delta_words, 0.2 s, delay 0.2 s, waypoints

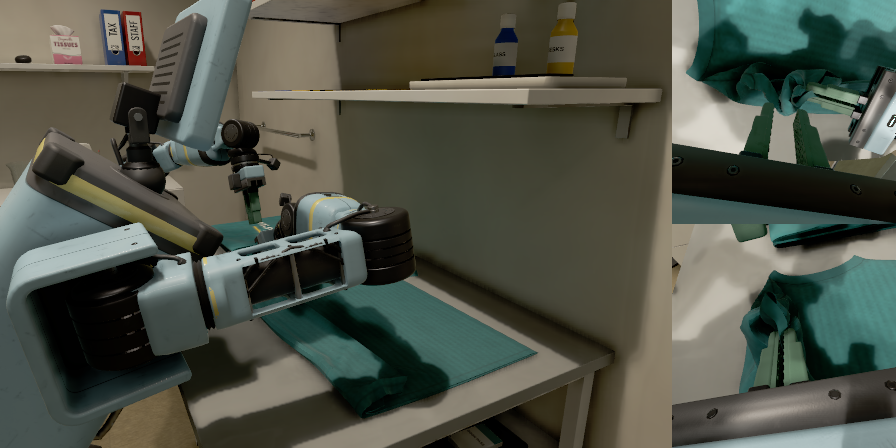R -158 371 1039, -44 61 66, 83 0 55, 3. L -199 295 1101, 16 95 -27, 48 -31 -82, 22. Base. Camera 1236, 0 27 96, 100 0 0

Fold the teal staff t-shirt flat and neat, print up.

R right 0 tipaway 0 open 1 L left 1 up 4
